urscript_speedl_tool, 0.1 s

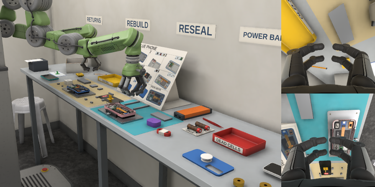R -34 398 1321, 0 100 0, -82 0 -57, 5, tips 18 -11 131, 18 11 131, -18 11 130, -18 -11 131. L -317 423 1952, -1 100 8, -100 0 -8, 19, tips 19 18 131, 18 -17 130, -18 -17 131, -18 17 131. Base. Camera 485, 0 28 96, 100 0 0

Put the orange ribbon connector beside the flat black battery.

speedl(in_tool([0.000, 0.000, 0.000, 0.00, 0.00, 0.00]), a=5) # right
rq_move(245) # right
set_thumb([0.000, 0.000, 0.000]) # right
set_index([0.000, 0.000, 0.000]) # right
set_middle([0.000, 0.000, 0.000]) # right
set_ring([0.000, 0.000, 0.000]) # right
speedl(in_tool([-0.121, -0.069, 0.015, -0.13, 0.11, -1.33]), a=5) # left
rq_move(218) # left
set_thumb([0.000, 0.000, 0.000]) # left
set_index([0.000, 0.000, 0.000]) # left
set_middle([0.000, 0.000, 0.000]) # left
set_ring([0.000, 0.000, 0.000]) # left
set_base([0.000, 0.000, 0.00])
